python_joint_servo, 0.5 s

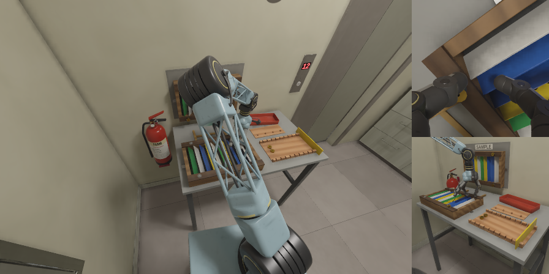R joints -26 47 -55 102 46 56 163, 710 -140 95, 0 0 -100, -86 52 0, 34, tips 0 -29 176, 30 125 157, 0 28 178, -30 125 157. Torso joints 486. Base. Camera 21 191 795, 71 -10 -70, -15 -99 0
arm.servo_j([-0.453, 0.819, -0.957, 1.784, 0.807, 0.981, 2.844])
arm.gripper.move(0.034)
arm.move_thumb(0.000, -0.029, 0.176)
arm.move_index(0.030, 0.125, 0.157)
arm.move_middle(0.000, 0.028, 0.178)
arm.move_ring(-0.030, 0.125, 0.157)
torso.move(0.486)
base.move(0.000, 0.000, 0.000)

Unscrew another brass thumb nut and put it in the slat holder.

arm.servo_j([-0.424, 0.874, -0.935, 1.676, 0.813, 1.022, 2.893])
arm.gripper.move(0.035)
arm.move_thumb(0.000, -0.030, 0.176)
arm.move_index(0.030, 0.124, 0.157)
arm.move_ring(-0.030, 0.125, 0.156)
